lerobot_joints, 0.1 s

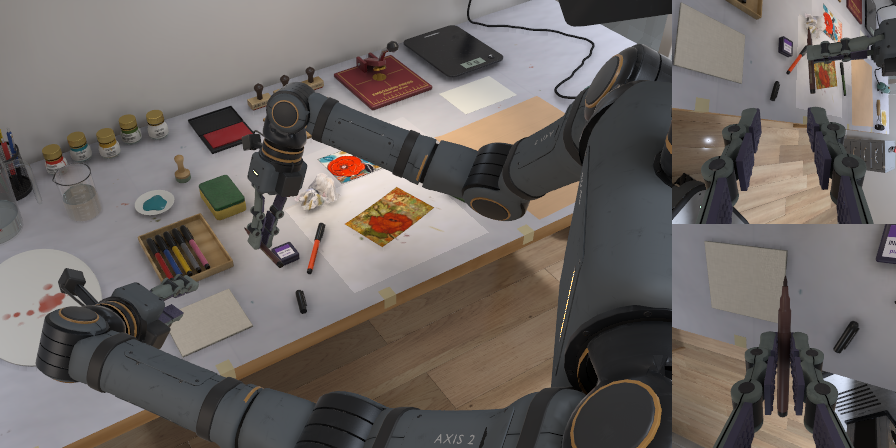R joints 26 26 78 42 -92 39, 585 -328 144, 23 28 -93, -62 -69 -36, 9. L joints 47 -13 48 47 -88 -15, 614 -98 226, -5 -83 -55, -41 -49 77, 36. Torso joints 757. Camera 182 518 975, 23 -72 -66, -96 -27 -5
{"right_j1.pos": 25.8, "right_j2.pos": 26.2, "right_j3.pos": 78.1, "right_j4.pos": 41.7, "right_j5.pos": -92.4, "right_j6.pos": 38.9, "right_grip.pos": 8, "left_j1.pos": 46.7, "left_j2.pos": -13.4, "left_j3.pos": 48.3, "left_j4.pos": 46.8, "left_j5.pos": -88.3, "left_j6.pos": -14.6, "left_grip.pos": 34, "t1.pos": 757.1}

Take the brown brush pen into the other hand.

{"right_j1.pos": 26.6, "right_j2.pos": 20.6, "right_j3.pos": 81.9, "right_j4.pos": 40.6, "right_j5.pos": -91.3, "right_j6.pos": 46.8, "right_grip.pos": 5, "left_j1.pos": 46.7, "left_j2.pos": -13.4, "left_j3.pos": 48.3, "left_j4.pos": 46.8, "left_j5.pos": -88.3, "left_j6.pos": -14.5, "left_grip.pos": 34, "t1.pos": 757.1}
